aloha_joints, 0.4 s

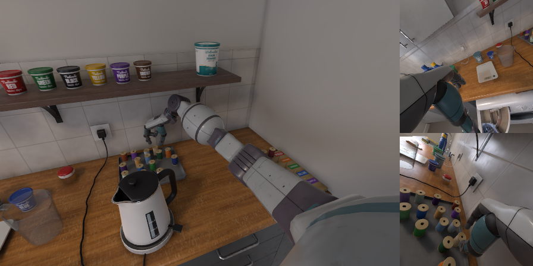R joints 64 35 -27 56 72 -70 -45, 886 -388 85, 7 6 -100, 73 67 10, 19, tips 21 31 153, 23 86 155, 8 54 93. L joints 9 66 34 134 72 -98 29, 447 454 327, 0 0 -100, -100 0 0, 119, tips 21 14 152, 30 -130 154, 6 -130 154. Torso joints 553. Base. Head -39 32. Camera 117 -58 632, 66 -54 -52, -64 -77 0
[0.156, 1.153, 0.598, 2.346, 1.257, -1.713, 0.502, 1.00, 0.021, 0.014, 0.152, 0.030, -0.130, 0.154, 0.006, -0.130, 0.154, 1.123, 0.604, -0.473, 0.985, 1.254, -1.226, -0.781, 0.16, 0.021, 0.031, 0.153, 0.023, 0.086, 0.155, 0.008, 0.054, 0.093, 0.553, 0.000, 0.000, 0.000, -0.689, 0.551]

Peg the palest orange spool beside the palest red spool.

[0.156, 1.153, 0.598, 2.346, 1.257, -1.713, 0.502, 1.00, 0.021, 0.014, 0.152, 0.030, -0.130, 0.154, 0.006, -0.130, 0.154, 1.120, 0.598, -0.472, 0.973, 1.253, -1.216, -0.791, 0.16, 0.021, 0.031, 0.153, 0.023, 0.085, 0.155, 0.008, 0.054, 0.093, 0.553, 0.000, 0.000, 0.000, -0.688, 0.551]
